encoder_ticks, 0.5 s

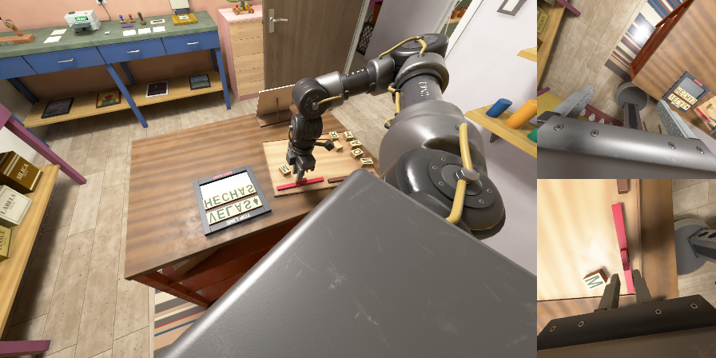R joints 96 70 -115 127 -73 -9 79, 348 -430 939, 0 0 -100, -91 42 0, 23. L joints 137 6 -143 62 -80 61 128, 583 238 1314, 1 0 -100, 0 -100 0, 110. Torso joints 800. Base. Head -43 53. Camera 88 -51 1491, 45 -41 -79, -68 -73 -1
3145,2846,737,3487,1214,1944,2951,23,3607,2121,424,2751,1143,2746,3505,110,800,0,0,2048,1559,2647

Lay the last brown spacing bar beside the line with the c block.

3155,3081,758,3450,1173,1950,2727,23,3607,2121,423,2750,1143,2746,3505,110,800,0,0,2048,1559,2647
